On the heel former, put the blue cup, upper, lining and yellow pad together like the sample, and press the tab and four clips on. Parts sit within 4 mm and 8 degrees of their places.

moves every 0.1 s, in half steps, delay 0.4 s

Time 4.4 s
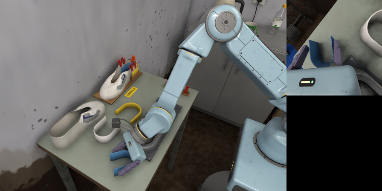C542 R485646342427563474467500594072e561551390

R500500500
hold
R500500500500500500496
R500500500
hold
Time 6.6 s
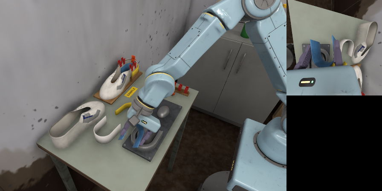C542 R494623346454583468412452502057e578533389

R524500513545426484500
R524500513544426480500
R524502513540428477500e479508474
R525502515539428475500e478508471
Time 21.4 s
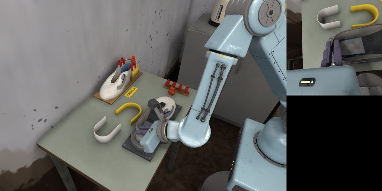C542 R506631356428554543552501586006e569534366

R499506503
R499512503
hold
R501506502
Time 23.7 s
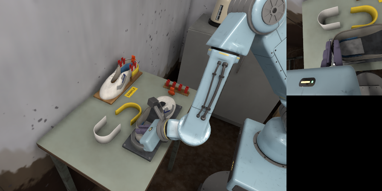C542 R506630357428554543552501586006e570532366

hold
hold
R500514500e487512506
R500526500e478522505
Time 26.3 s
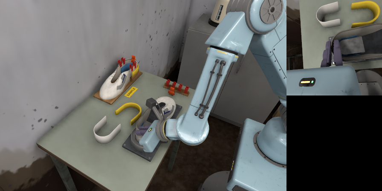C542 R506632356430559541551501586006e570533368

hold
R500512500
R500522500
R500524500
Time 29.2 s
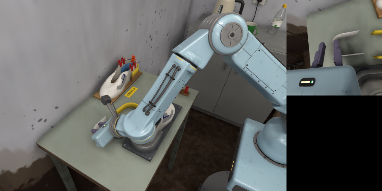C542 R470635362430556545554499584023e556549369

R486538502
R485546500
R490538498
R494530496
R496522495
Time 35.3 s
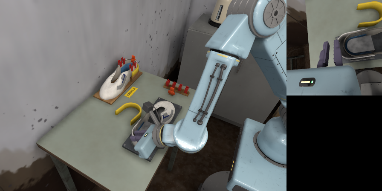C542 R501629349430556544554501584013e568534361

R515512524
R514500526
R507500516
R505502506
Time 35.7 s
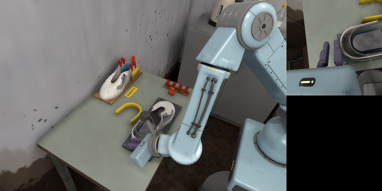C542 R501636348431556547556500583013e562539359

R502500504
hold
hold
hold
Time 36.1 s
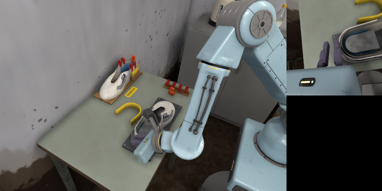C542 R503637351431556546556500583013e563538361

R501472502499500498512
R501448511496500495500e541464523
R502454548487502482500
R504482586477504464500
R508498600473506460500
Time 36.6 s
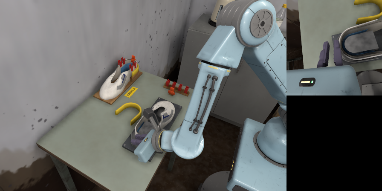C542 R503636352432556546556500583013e565537361

R507506593472504462500
R506514585473504464500e526508581
R506516585473504464500e516524589
R507520583473504466500e512542602
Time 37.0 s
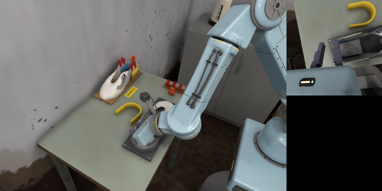C542 R504629364444572541558499582025e577529376

R509522582473504466500e508562619
R511528592472504462500e505580623
R510532594469504461500e497584600
R508532575474502468500
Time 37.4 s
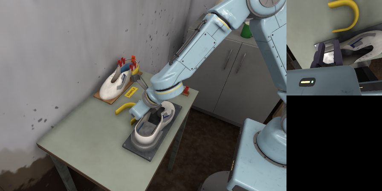C542 R505631383467591526560500580025e581534395

R503526545485500481500
R502516519494500492500
R501508508498500496500
hold
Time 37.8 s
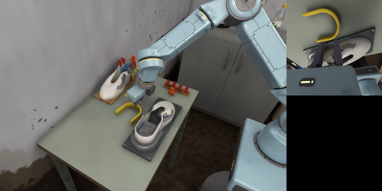C542 R508638403493600505563500577025e581550416

hold
R500500500
hold
hold
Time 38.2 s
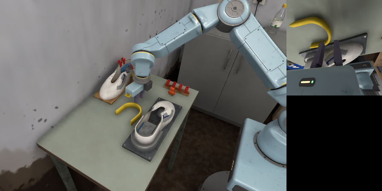C542 R508641407500600500563500577025e580553418

R494520501
R489540501
R488546499
R492538497
R494530496
R496520495
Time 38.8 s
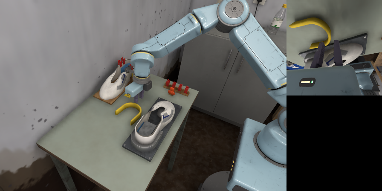C542 R507643407500600501563500578025e578556418

hold
R499502498
hold
hold
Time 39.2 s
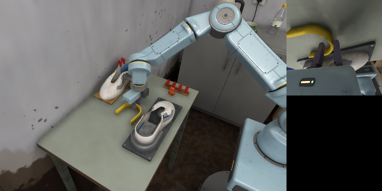C542 R505651406500600501563500578025e575560418

R500500500500500500482
hold
hold
hold
R500500500500500500497
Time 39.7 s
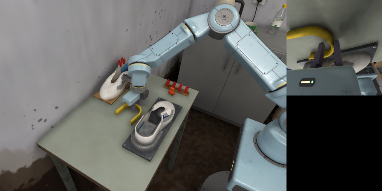C542 R505652406500600501563500578024e575560418

hold
R500500500500500500497
hold
hold
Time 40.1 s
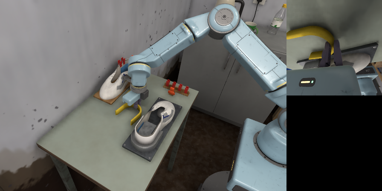C542 R505652406500600501563500577008e575560418

R499468494500508500500
R499436483499522498500
R498428466500542500500e510458474
R494438452500558500500
R493454446499566498500
R494464443499568498500
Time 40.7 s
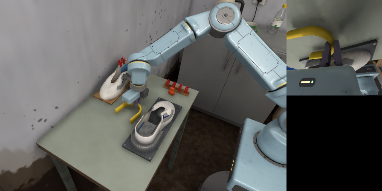C542 R505645404500600501569500573008e576556416

R495474445500568500500
R496476447500568500500
R495480445500568500500
R495484445500566500500
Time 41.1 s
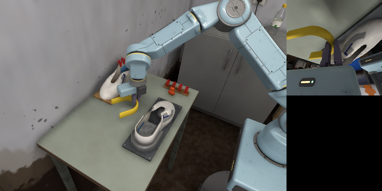C542 R504634393500600500594500533008e575548408

R495486445500566500500e488486464
R494488448500568500500
R494490448499568498500
R495490445501568497500
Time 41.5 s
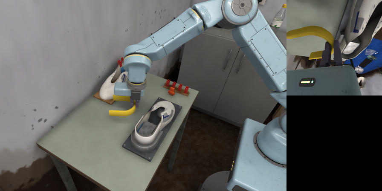C542 R503630381500600500599500483008e574543399

R495492445502568499500
R495494445500568500500
R493494446500568500500
R493496446500568500500
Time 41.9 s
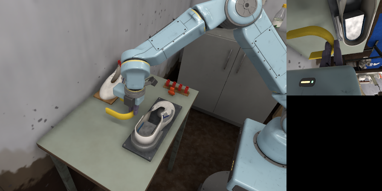C542 R501627370500600500578500437008e571540390

R495498445500566500500e488496459
R496498447502568499500e488498459
R495500445502568499500
R494502443500568500500
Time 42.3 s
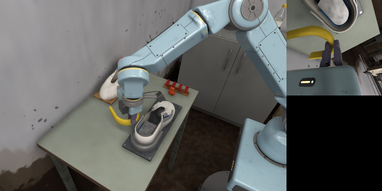C542 R500626358500600500537500407008e569537380

R494504448500566500500
R495506452500562500500
R496510462500548500500
R498510477500532500500
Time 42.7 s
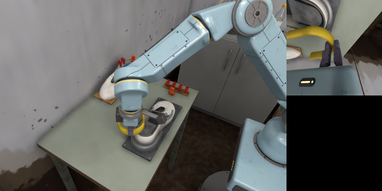C542 R499626346500600501488501401008e566537370

R499508487499518498500
hold
hold
hold
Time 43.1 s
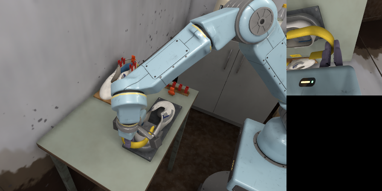C542 R498628338500600501453501412008e564538363

hold
R504520505
R511538510
R514544522
R518538529
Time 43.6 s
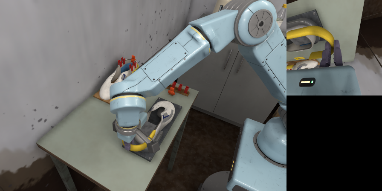C542 R498628337500600500450500413008e564538362

R517530527
R513522523
R510518517
R508514512
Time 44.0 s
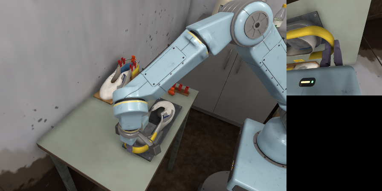C542 R500636341500600500450500413008e563539365

hold
R501502502
hold
hold
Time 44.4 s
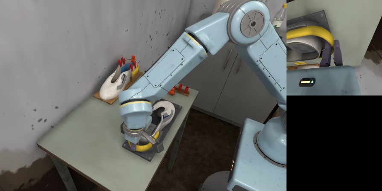C542 R503641345500600500450500413008e563540367

R500500500500500500506
hold
hold
hold
hold
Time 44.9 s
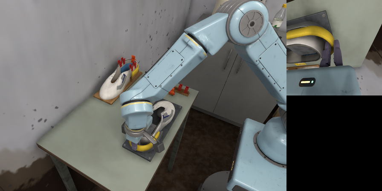C542 R503641346500600500450500413008e563540367

hold
R499476498
R498458496
R493466490
R486488480
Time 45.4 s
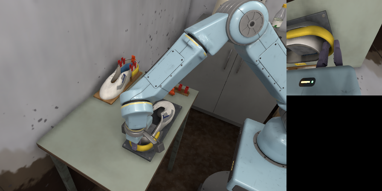C542 R503641346500600500450500413014e563540367

R484504470e486514489
R483514468501502502500e481518487
R490530483
R497538499
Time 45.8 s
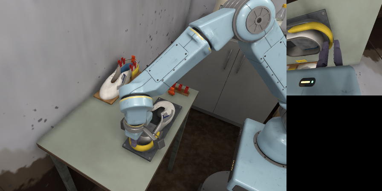C542 R502635343500600500450500413014e565538365

R511528519
R519512533
R519500531
R511500519
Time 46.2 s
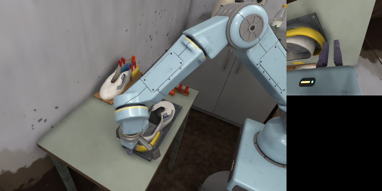C542 R499640339500600501450500414014e561542364

hold
R502500504
hold
hold
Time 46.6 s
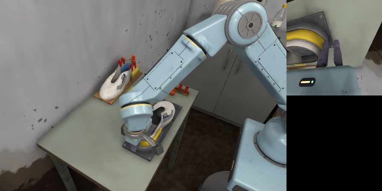C542 R503642345500600501450500414014e563540367

hold
R499468503499502503514
R502440510497510508500
R511438539490532516500
R521456574479556521500
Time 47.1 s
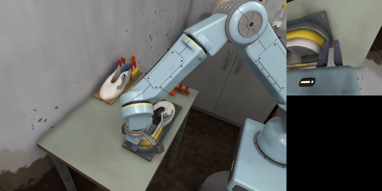C542 R503642345500600501450500414014e563540367

R534472603472572521500
R540490616471578518500
R537506624473582517500
R501500506500500500505 B500500500
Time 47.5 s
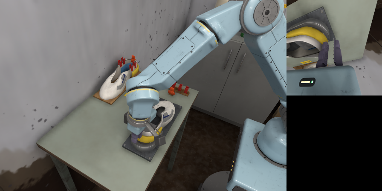C542 R504630350487599492434486427007e573531372

R495512494512476492500
hold
hold
hold
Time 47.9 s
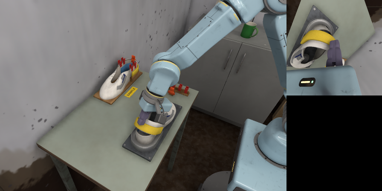C542 R509622360470594480417465457000e585525380

R493494490
R495482489
R489470481
R488462479
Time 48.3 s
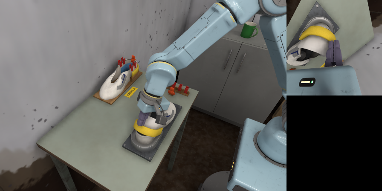C542 R506625357473595482418468452000e582526378

R492468486
R497482493
hold
R499498498
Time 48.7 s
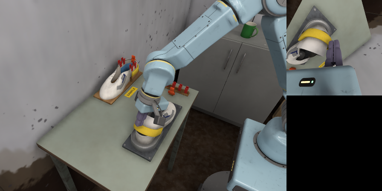C542 R504619353473595482418468452000e584524375

hold
hold
R502500504508484507524
R503500507516466517500
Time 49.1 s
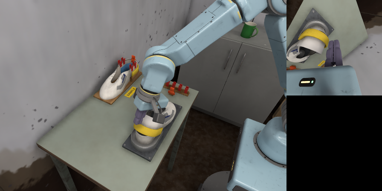C542 R504617352473595482418468452000e584524374

R508498512525450526500
R508496514531438530500
R508496514536436530500
R507498515537438529500
R508496512537442527500
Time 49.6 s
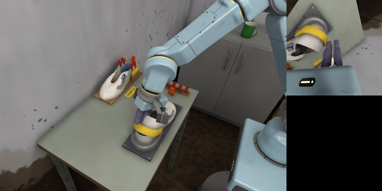C542 R504617353469594485431466436019e587522375

R508496512535446524500
R508496512534448522500
R507498510536452521500
R507498510535456519500
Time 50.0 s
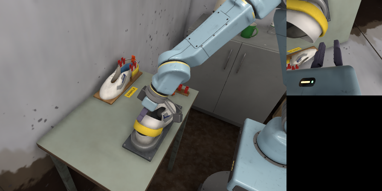C542 R506616356454588491476478406024e592519374

R506498508532458518500
R505498511529464515500
R505498506528468514500
R505498506530468513500e503494448
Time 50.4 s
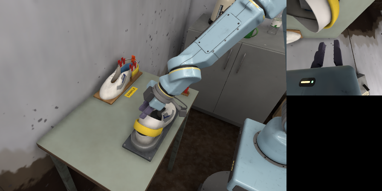C542 R508615358443582494515503401024e595517368

R506498508533466516500e501496460
R508498512539462518500e500498461
R508498512541460518500e499500459
R508498512546458519500
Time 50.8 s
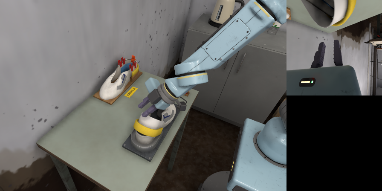C542 R509615360436577495540528412024e596515358

R508500512550456519500
R509498511555454519500
R510498513559454519500
R510500513564456519500
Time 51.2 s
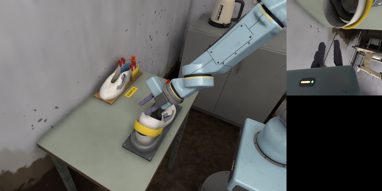C542 R511614362428569497556556439024e596515349

R510502513566456520500
R510502513566456520500
R510504513563462517500
R509506509554470513500
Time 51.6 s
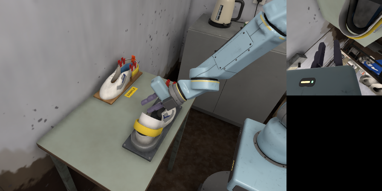C542 R513613364419559498559580489024e594516343

R505510506539478509500
R504508505521488503500
R501506502510494502500
hold
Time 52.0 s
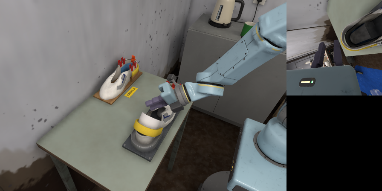C542 R515614367413548499543579544024e589520337

hold
hold
hold
R496516502
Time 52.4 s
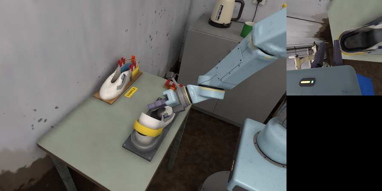C542 R516615368411546498536572559024e586522335

R489532501
R484536494
R488528488
R492516486
R492508486
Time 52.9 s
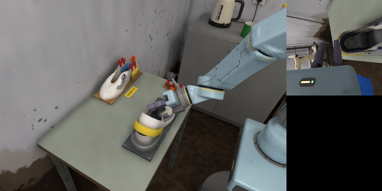C542 R515618368411546499536572559024e582525335

R494502492
hold
hold
hold
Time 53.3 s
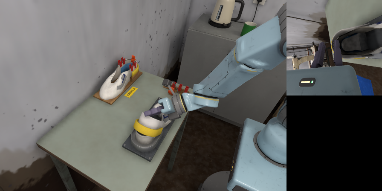C542 R512623365411546498536572559024e578528332

R500500500500500500476
hold
hold
hold
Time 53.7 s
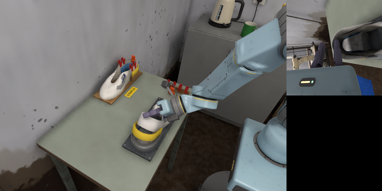C542 R512623365411546498536572559024e578528332

hold
hold
hold
hold
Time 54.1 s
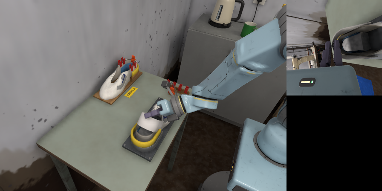C542 R512623365411546498536572559005e578528332

R496498491508498494500
R491496484517498488500
R488496479523498487500
R487498482525498487500
R490502483524500485500
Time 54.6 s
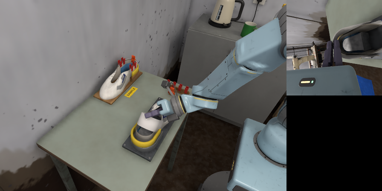C542 R512623365411546499537572559004e579528331

R491504484523500487500
R492508486523500487500
R492510488521500488500
R495510489519500489500
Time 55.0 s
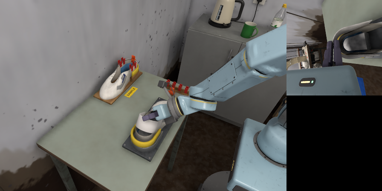C542 R509622361417555506542557570004e584527322

R494508492517500490500
R495510494516500491500
R497508497513500494500
R498508496511500495500
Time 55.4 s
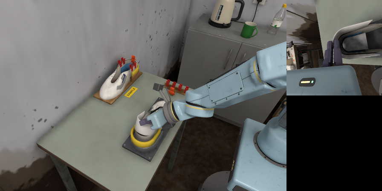C542 R508624358422561515547541578003e585530314

R498508496511500495500
R498508496509500496500
R498508496508500494500
R497508497506500495500
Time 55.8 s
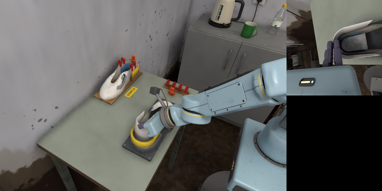C542 R507626356426564522549529582004e585533308

R499508498507500497500
R499510498507500497500
R499512498505500498500
R497508499504500498500
